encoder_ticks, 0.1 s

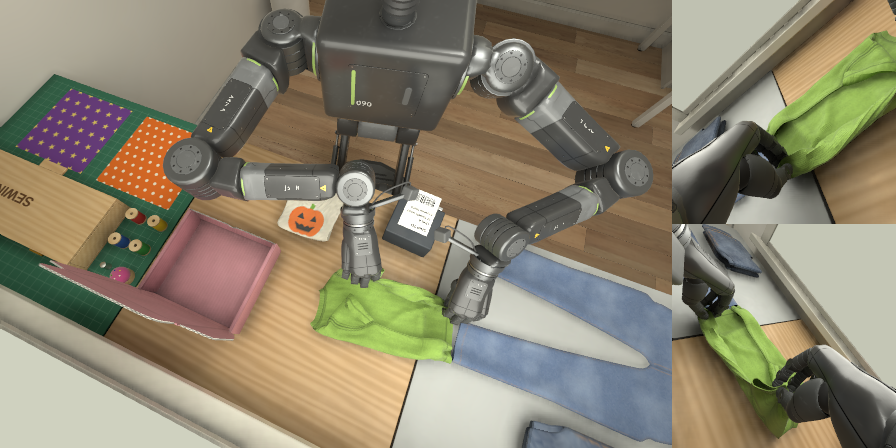R joints 89 21 -86 119 43 -86 78, 451 28 110, 7 1 -100, 95 31 7, 0, tips 16 48 120, 25 56 125, 3 55 124, -13 52 122, -28 53 109. L joints 56 61 -59 123 41 -69 52, 479 235 39, 4 0 -100, -99 15 -4, 0, tips 17 -48 121, 18 -62 126, 4 -57 125, -12 -52 122, -28 -55 109. Torso joints 206. Base. Camera 613 -1 779, -36 -8 -93, -19 98 -1
3065,2292,1068,3399,2540,1067,2937,0,16,48,120,25,56,125,3,55,124,-13,52,122,-28,53,109,2687,2748,1376,3449,2511,1268,2639,0,17,-48,121,18,-62,126,4,-57,125,-12,-52,122,-28,-55,109,206,0,0,2048

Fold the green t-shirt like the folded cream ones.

3062,2298,1063,3364,2521,1111,2914,0,19,70,107,20,39,117,4,47,120,-13,52,122,-28,54,109,2675,2755,1376,3449,2497,1298,2635,0,20,-71,108,20,-39,117,5,-47,120,-12,-52,122,-28,-55,109,206,0,0,2048
